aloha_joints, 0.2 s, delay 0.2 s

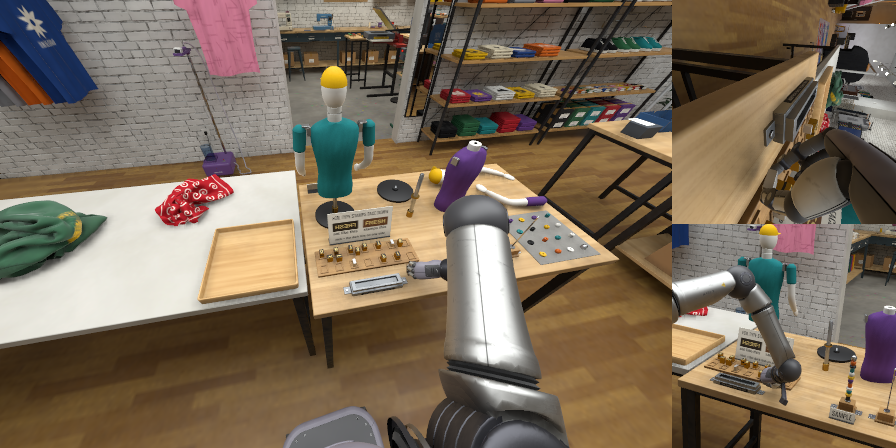R joints 107 27 -34 90 -81 77 -36, 457 -379 28, 70 -8 -71, 12 99 0, 7, tips 11 25 104, 16 52 106, 6 37 58, -8 34 52. Torso joints 788. Camera 129 -25 663, 67 -19 -72, -27 -96 0
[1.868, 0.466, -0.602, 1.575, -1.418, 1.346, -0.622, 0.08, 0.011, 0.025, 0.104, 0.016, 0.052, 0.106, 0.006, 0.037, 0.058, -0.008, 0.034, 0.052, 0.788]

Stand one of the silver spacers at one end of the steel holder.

[2.108, 0.209, -0.681, 1.844, -1.387, 1.158, -0.186, 0.00, 0.015, 0.036, 0.102, 0.014, 0.041, 0.102, 0.006, 0.037, 0.055, -0.008, 0.034, 0.049, 0.788]
